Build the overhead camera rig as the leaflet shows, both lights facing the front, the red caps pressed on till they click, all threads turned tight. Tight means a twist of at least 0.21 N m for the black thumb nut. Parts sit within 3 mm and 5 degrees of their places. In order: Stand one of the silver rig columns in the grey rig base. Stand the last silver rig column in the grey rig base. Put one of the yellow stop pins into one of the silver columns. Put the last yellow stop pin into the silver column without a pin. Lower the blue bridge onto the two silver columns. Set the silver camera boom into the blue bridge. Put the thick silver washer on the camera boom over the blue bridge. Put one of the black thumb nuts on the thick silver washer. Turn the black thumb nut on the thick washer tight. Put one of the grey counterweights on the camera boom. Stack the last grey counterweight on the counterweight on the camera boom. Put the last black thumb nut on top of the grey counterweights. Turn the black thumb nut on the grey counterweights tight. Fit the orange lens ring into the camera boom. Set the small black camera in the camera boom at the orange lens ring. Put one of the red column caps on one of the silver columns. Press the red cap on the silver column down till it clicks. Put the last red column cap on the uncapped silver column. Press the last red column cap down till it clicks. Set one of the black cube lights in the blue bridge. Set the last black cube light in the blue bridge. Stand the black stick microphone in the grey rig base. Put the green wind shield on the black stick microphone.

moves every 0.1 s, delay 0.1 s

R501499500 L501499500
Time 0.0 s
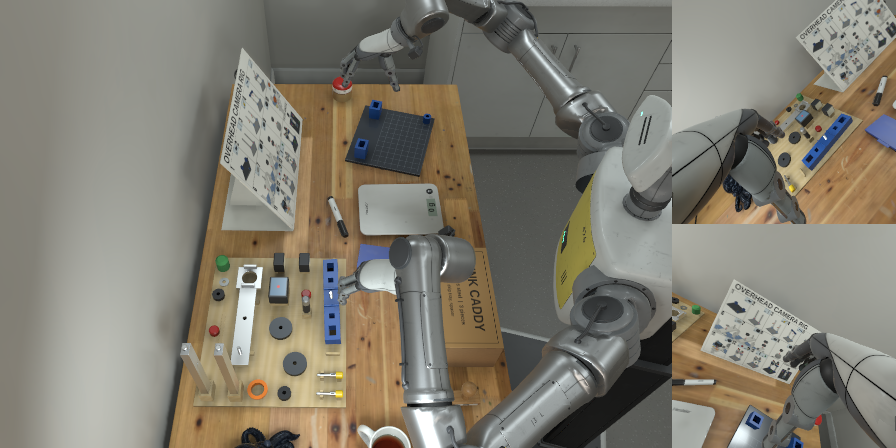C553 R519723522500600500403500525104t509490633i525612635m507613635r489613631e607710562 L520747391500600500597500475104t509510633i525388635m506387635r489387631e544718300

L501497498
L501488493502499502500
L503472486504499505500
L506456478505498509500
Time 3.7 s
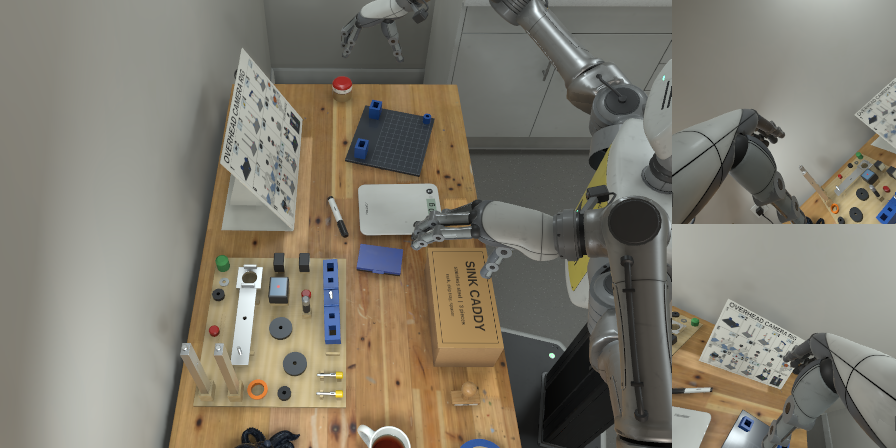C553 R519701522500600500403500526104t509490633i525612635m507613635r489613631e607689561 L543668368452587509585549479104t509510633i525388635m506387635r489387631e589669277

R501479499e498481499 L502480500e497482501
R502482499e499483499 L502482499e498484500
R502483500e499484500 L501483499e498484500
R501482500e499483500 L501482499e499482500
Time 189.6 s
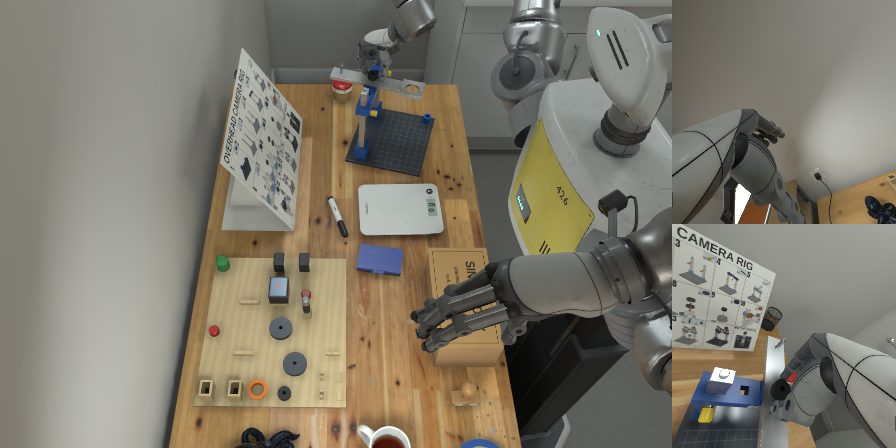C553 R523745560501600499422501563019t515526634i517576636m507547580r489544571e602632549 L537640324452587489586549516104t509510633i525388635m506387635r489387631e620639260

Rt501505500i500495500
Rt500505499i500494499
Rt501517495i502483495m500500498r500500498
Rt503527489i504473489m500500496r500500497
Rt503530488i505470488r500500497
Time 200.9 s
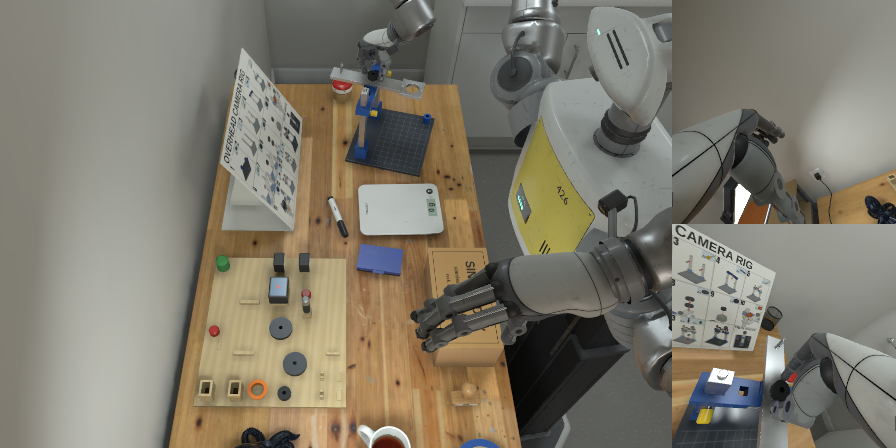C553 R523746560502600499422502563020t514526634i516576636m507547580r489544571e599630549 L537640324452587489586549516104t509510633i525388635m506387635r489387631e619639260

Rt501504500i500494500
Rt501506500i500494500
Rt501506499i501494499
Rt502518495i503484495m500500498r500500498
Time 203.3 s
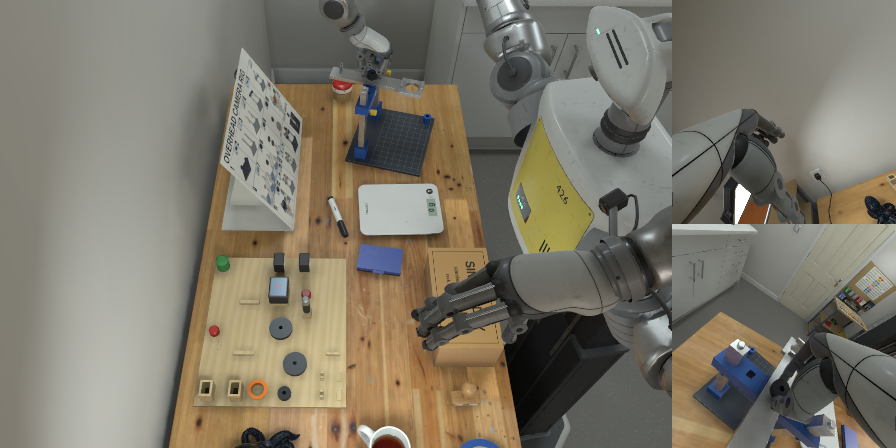C553 R523746561494600499599506485012t515531634i519569636m507549567r489546560e570650556 L537640324452587489586549516104t509510633i525388635m506387635r489387631e619639260

R501499499
Rt507531487i499470486
Rt508531487i499469486
Rt508531488i500470487
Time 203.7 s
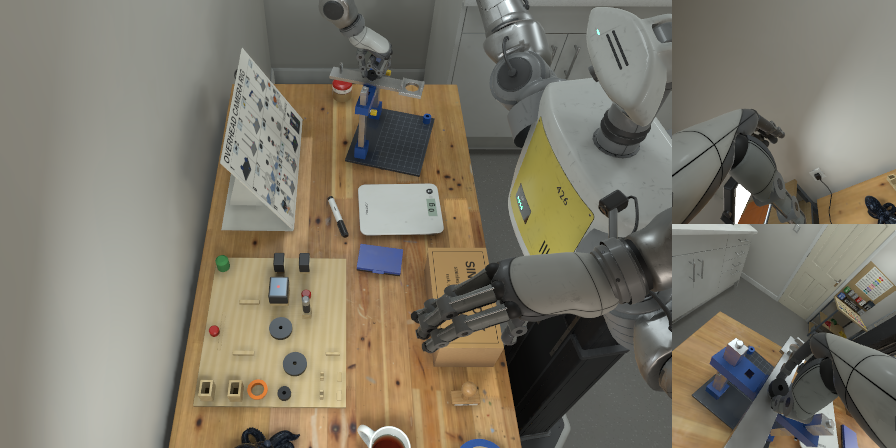C553 R523746560494600499599506485011t515532634i520569636m507549567r489546560e570650556 L537640324452587489586549516104t509510633i525388635m506387635r489387631e619639260

Rt508532488i503471488
Rt508532488
Rt508532488i504471488
Rt508531488i496469486
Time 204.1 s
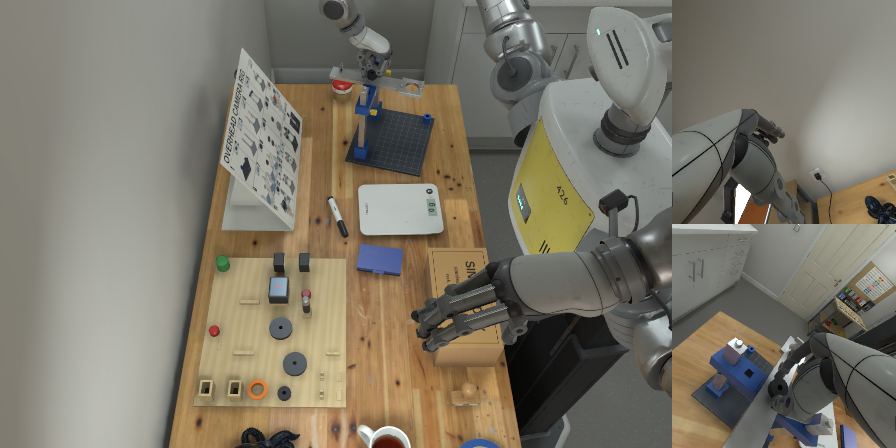C553 R523746560493600499599506485010t516532634i528568636m507549567r489546560e570650556 L537640323452587489586549516104t509510633i525388635m506387635r489387631e619639260

R502499502t506521493i495473488
Rt502505499i503493498
Rt500501500i506499500
Rt500501500i501501501
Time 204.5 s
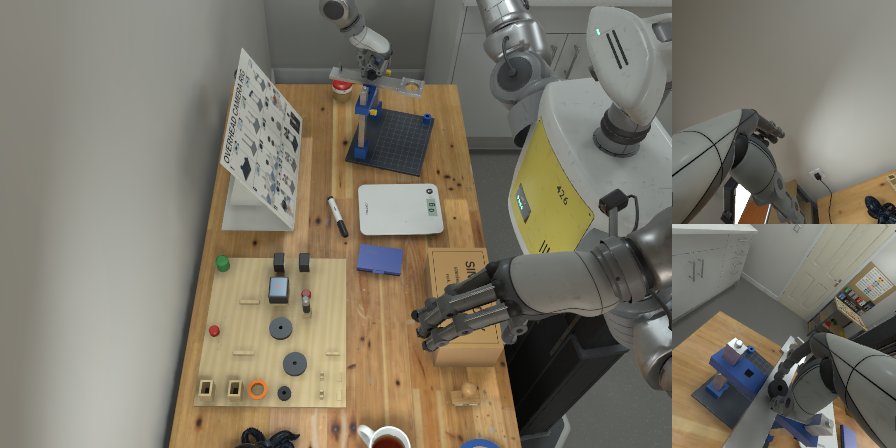C553 R523746560493600499599506485012t515530634i526568636m507549567r489546560e570650556 L537640324452587489586549516104t509510633i525388635m506387635r489387631e619639260

Rt500501499i502501500
Rt500500499i501501500
Rt499495499i499506499m500499504r500499504
Rt499495500i498507500
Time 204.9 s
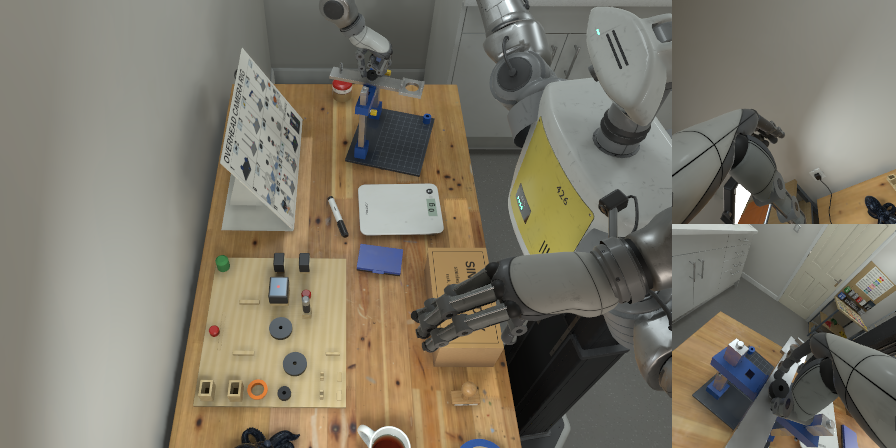C553 R523746560493600499599506485014t515529634i528571636m507549567r489546560e570649556 L537640324452587489586549516104t509510633i525388635m506387635r489387631e619639260

Ri496505500m500499505r500499504
Rt500499500i494502500m500499506r500499505
Rm500500506r500499505
Ri495499500m500500506r500499505
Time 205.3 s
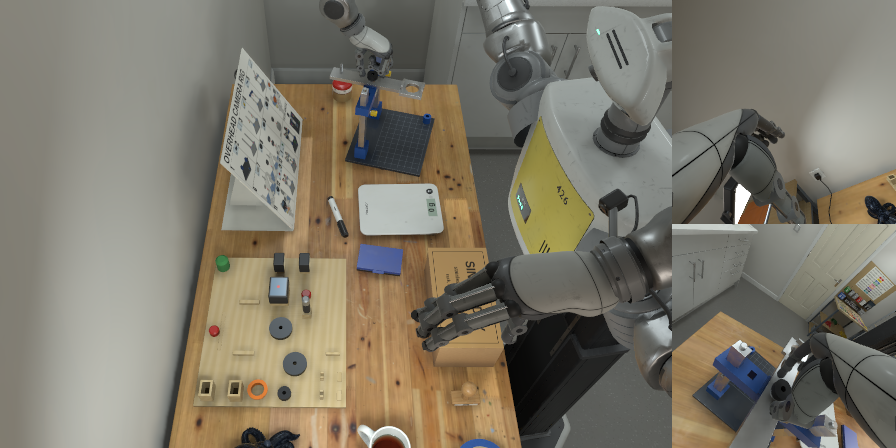C553 R523746561493600499599506485021t514525634i522577636m507547575r489544567e570649556 L537640324452587489586549516104t509510633i525388635m506387635r489387631e619639260

Ri496499500
Ri496499500m500500503
R501499500500494500500r500500501
R501499500501476500500
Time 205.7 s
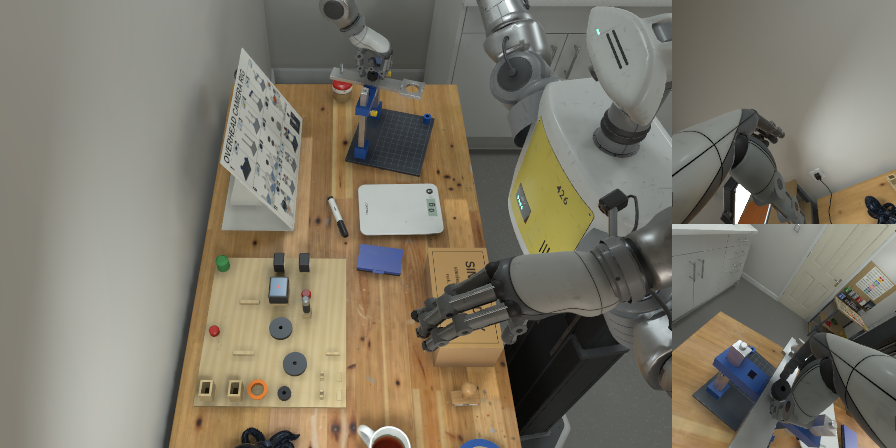C553 R523746561493600499599506486020t514525634i517576636m507547580r489544570e570649556 L537640324452587489586549516104t509510633i525388635m506387635r489387631e619639260

R501499500502458500500
R501499499502450500500
R501498499502450500500
R501498499502449500500
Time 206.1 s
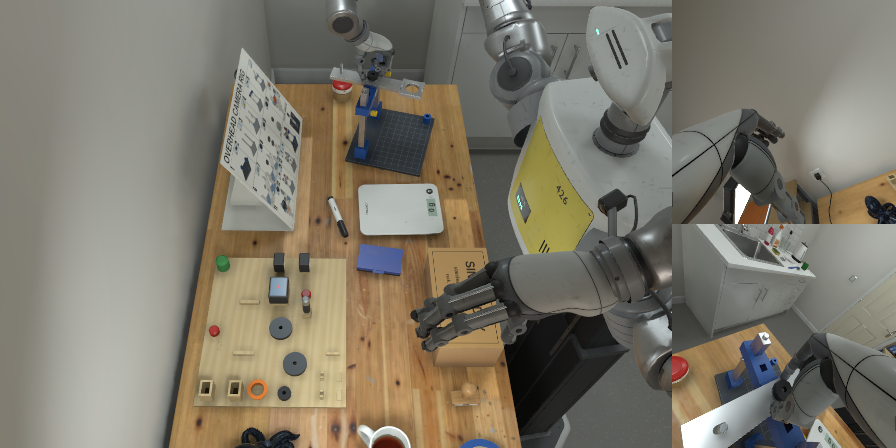C553 R522746561494600497590506544020t514525634i517576636m507547580r489544571e572648555 L537640324452587488586549516104t509510633i525388635m506387635r489387631e619639260

R501498499502449500500
R501499499502449500500
R501499499502449500500
R501498499502449500500e527483495
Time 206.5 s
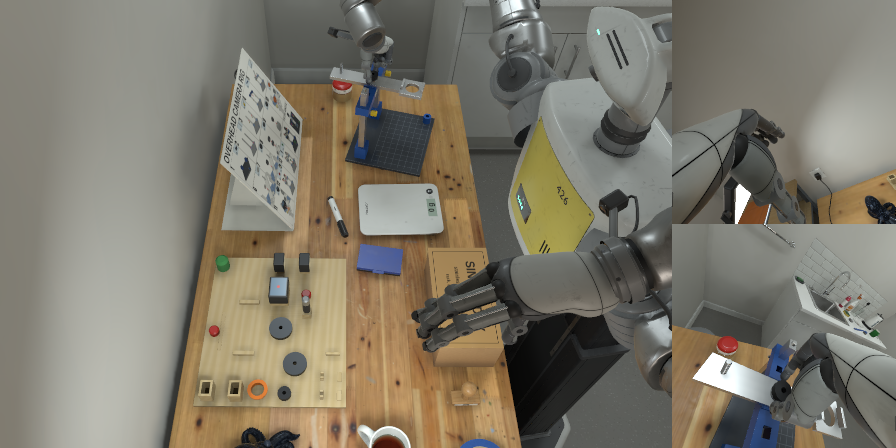C553 R522746561498600496536505593020t514525634i517576636m507547580r489544571e578642555 L537640324452587488586549516104t509510633i525388635m506387635r489387631e619639260

R501498499501449500500
R502498499501450500500
R503498499501449500500
R502498499501449501500
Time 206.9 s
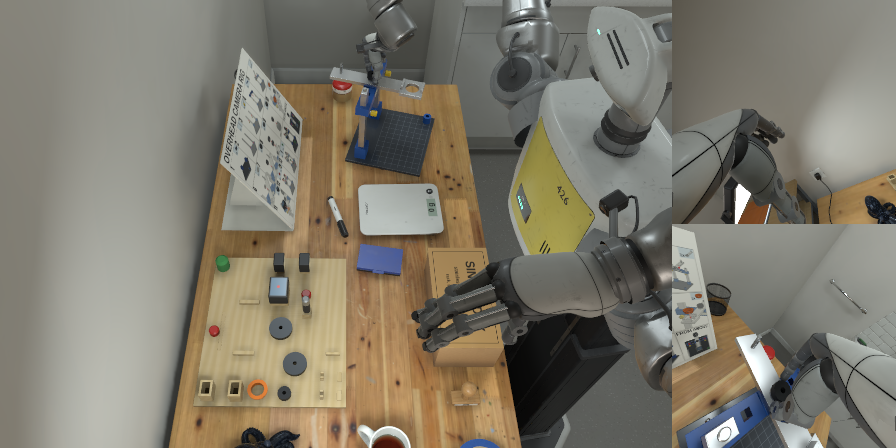C553 R522746561502600498463503593020t514525634i517576636m507547580r489544571e589634552 L537640324452587489586549516104t509510633i525388635m506387635r489387631e619639260

R502499499501455501500e517486491
R502498500501474501500
hold
hold
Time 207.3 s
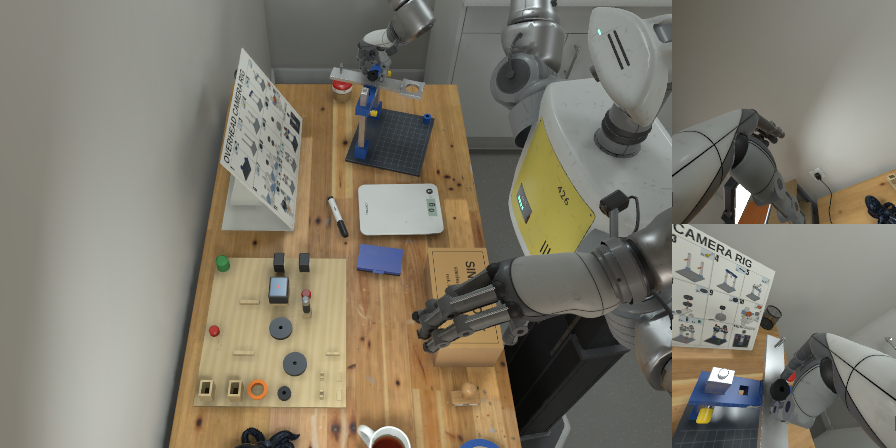C553 R523746560502600500422502563020t514525634i517576636m507547580r489544571e596628548 L537640324452587489586549516104t509510633i525388635m506387635r489387631e620639260

hold
Rt500501501i499496500
Rt501504501i500494500
Rt501504500i500493499
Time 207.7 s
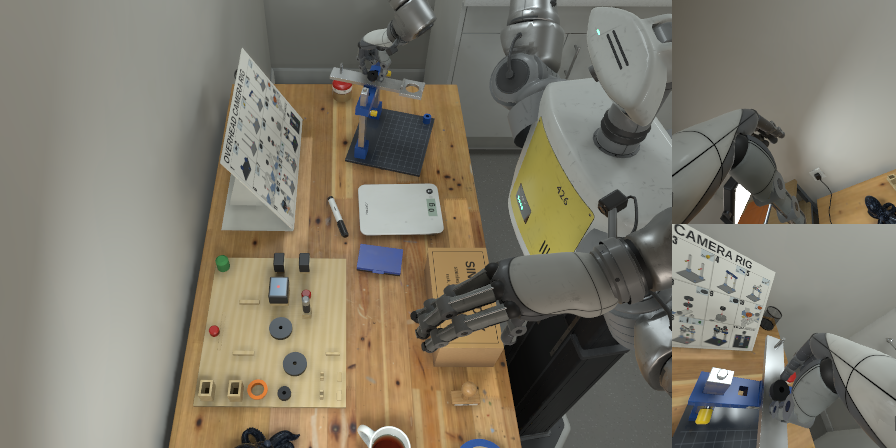C553 R523746561502600500422501563019t514526634i516574636m507547580r489544571e596628548 L537640324452587489586549516104t509510633i525388635m506387635r489387631e619639260

Rt501506500i500493500
Rt501506500i500498500
Rt501509498i501491498m499500499
Rt502520494i504480493m500500497r500500497
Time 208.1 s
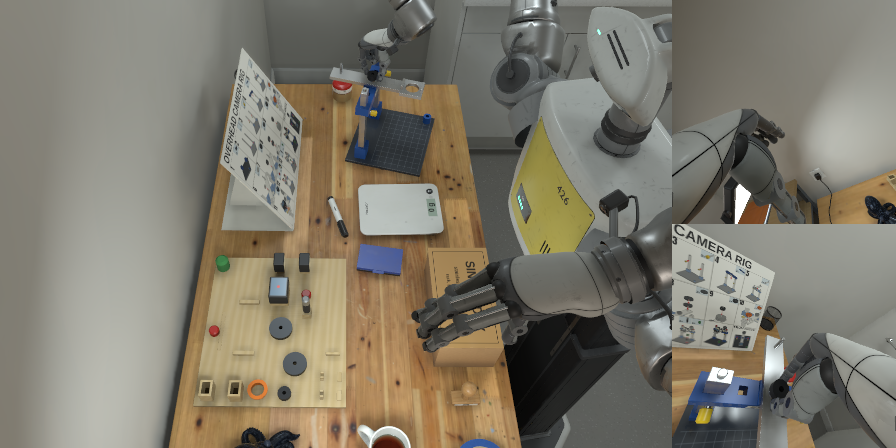C553 R523746561502600500422501563013t515529635i516570636m507547580r489544571e596628548 L537640324452587489586549516104t509510633i525388635m506387635r489387631e619639260

Rt503530488i506469486
R502499499500506500500t503530488m500500497r500500497
R502500499499524500500t503532488i505469487m500500497r500500497
R501499499498542501500t503532488m500500497r500500497
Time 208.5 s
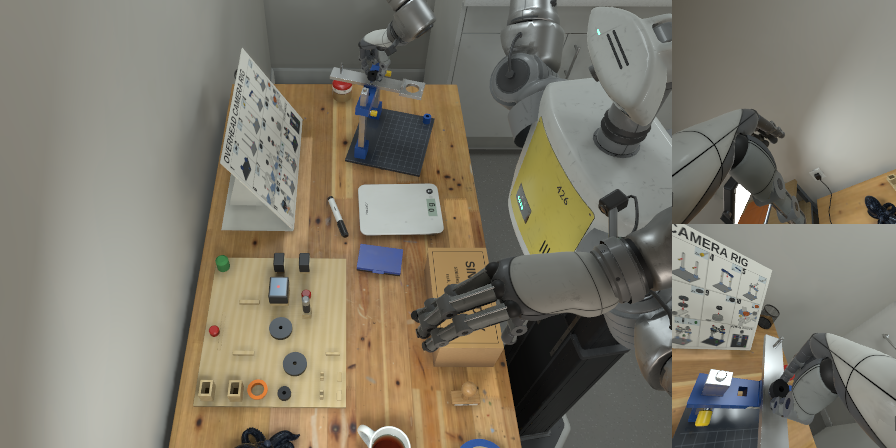C553 R523746561502600500428502569011t515530634i516568635m507547577r489544568e596629548 L537640324452587489586549516104t509510633i525388635m506387635r489387631e619639260

R501499499499550500500t503532488m500500497r500500497
R501500499499551500500t503532488m500500497r500501497
R500500499499550500500t503532488m500500497r500501497
R501500499499550499500t503532488m500500497r500501497
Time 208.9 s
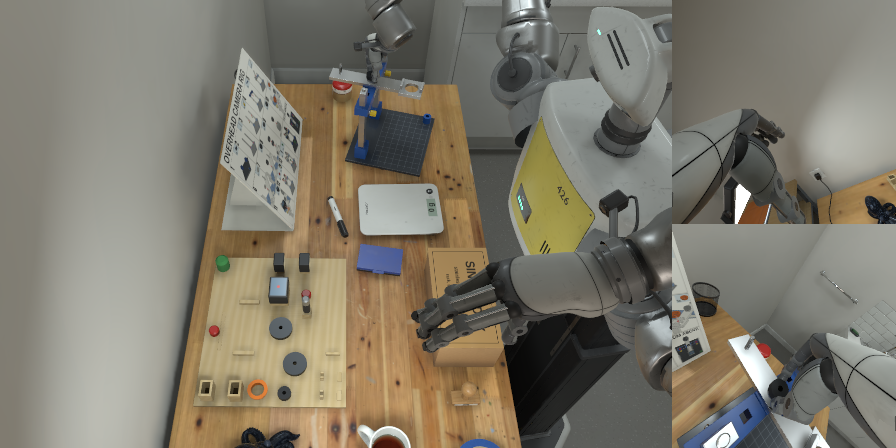C553 R523746561498600497491503600011t515530634i520568636m507547573r489544564e589635552 L537640324452587489586549516104t509510633i525388635m506387635r489387631e619639260

R502500499499551499500t504532488i502470487m500500497
R502500499498551500500t504532488m500500497r500501498
R501499499498551500500t504532488m500501497
R501499499498551500500t504532488r500501499
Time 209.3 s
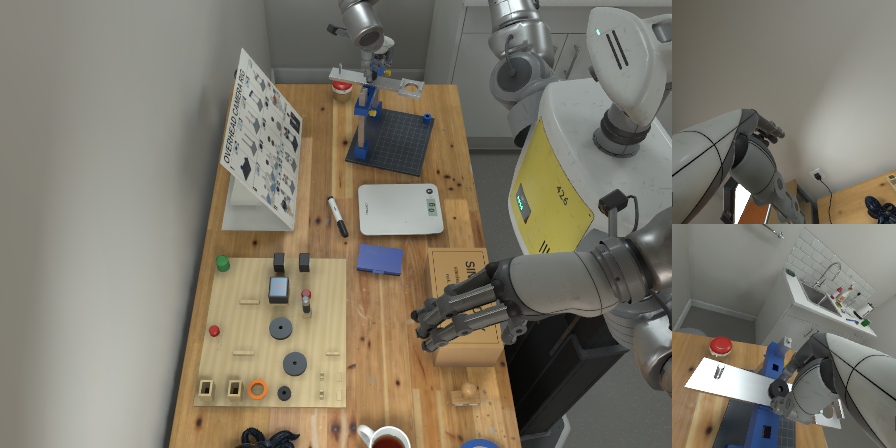C553 R523746560495600496560506580011t515530634i518568635m507547569r489545561e578643555 L537640324452587489586549516104t509510633i525388635m506387635r489387631e619639260

R501500499498551500500t505533488
R501500499498551500500t505533488
R501499499498551500500t505533488
R501499500499545500500t505532488
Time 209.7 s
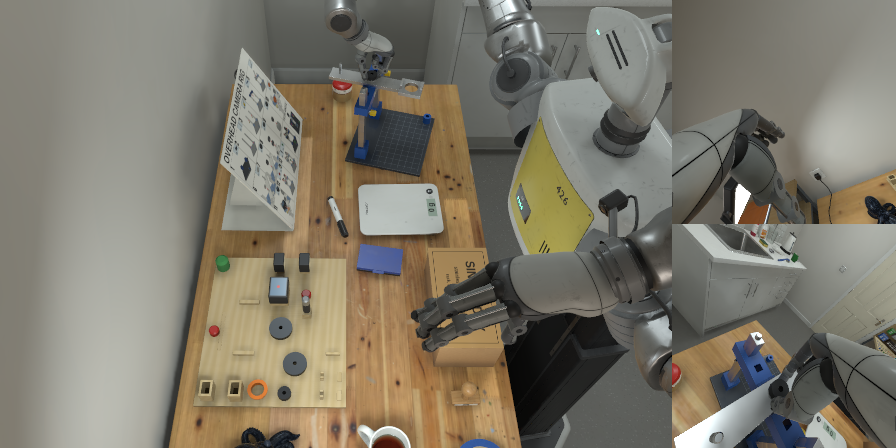C553 R523746560494600498598507517012t515530634i518568635m507548568r489546560e571648555 L537640324452587489586549516104t509510633i525388635m506387635r489387631e619639260

R501499500499526500500t505532488
Rt505532488
Rt505532488
R501499500500501501500
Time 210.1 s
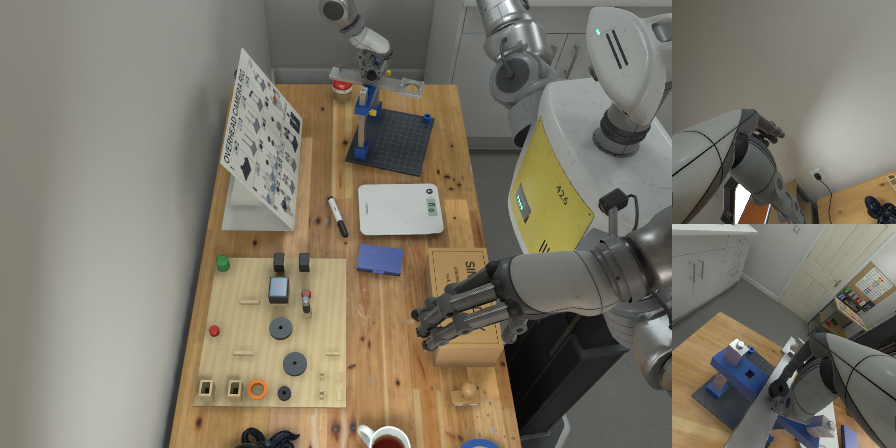C553 R523746560494600499599506485012t515530634i518568636m507548568r489546560e570650556 L537640324452587489586549516104t509510633i525388635m506387635r489387631e620639260

hold
hold
Rt503522494i502480493
Rt501505499i500495499
Rt500499500i500501500
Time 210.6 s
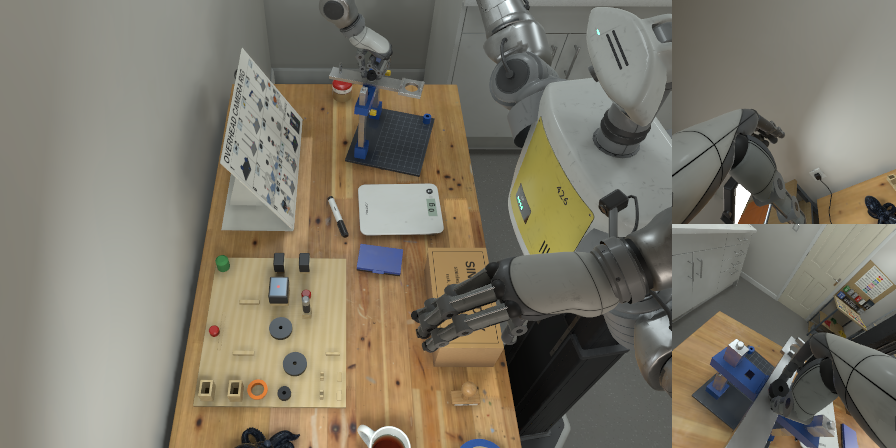C553 R523746560493600499599506484012t515530634i518568636m507548568r489546560e570650556 L537640324452587489586549516104t509510633i525388635m506387635r489387631e620639260

hold
Rt500500499i500501500
Rt500500499
Rt499497500i500503500
Rt499495500i500506499m500499505r500499504
